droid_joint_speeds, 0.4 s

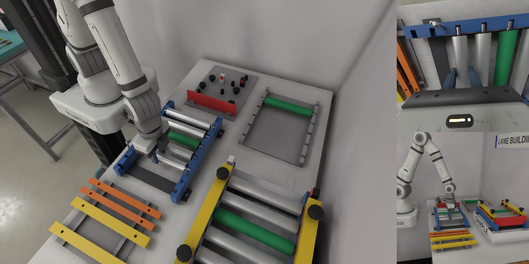R joints 20 21 134 0 26 -24, 405 -125 910, -1 0 -100, -7 100 0, 29. Torso joints 522. Base. Camera 726 -386 1501, -34 53 -78, 86 51 -3

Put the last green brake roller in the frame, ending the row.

[0.00, -0.01, 0.01, 0.00, -0.01, 0.00, 0.60, 0.000, 0.000, 0.000, 0.000]
